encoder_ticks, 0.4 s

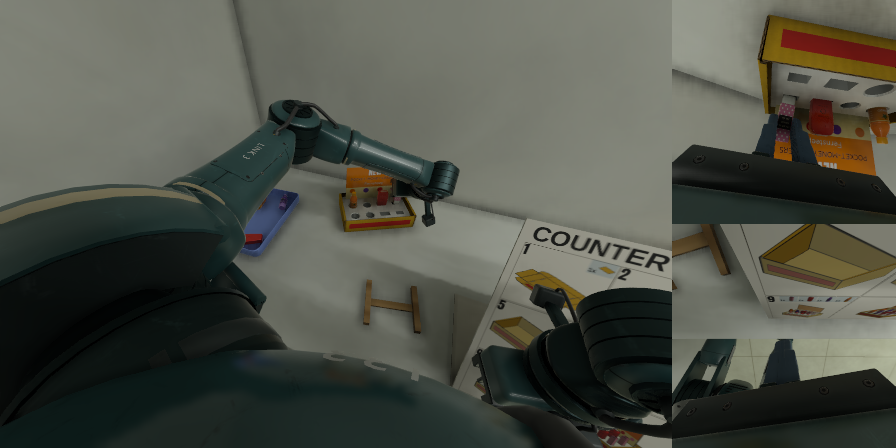R joints 97 28 -98 134 -88 82 -107, 269 -68 91, 0 0 -100, 54 -84 0, 0. L joints 93 30 -111 82 -132 85 -74, 621 278 74, 48 57 -66, -72 69 7, 19. Torso joints 329. Base. Head 42 44. Camera 91 55 462, 54 48 -69, 67 -74 0
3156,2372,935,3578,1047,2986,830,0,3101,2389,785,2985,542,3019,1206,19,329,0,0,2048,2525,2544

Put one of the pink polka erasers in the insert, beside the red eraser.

3156,2372,935,3578,1047,2986,830,0,3074,2385,739,3046,400,3049,1368,8,329,0,0,2048,2523,2545
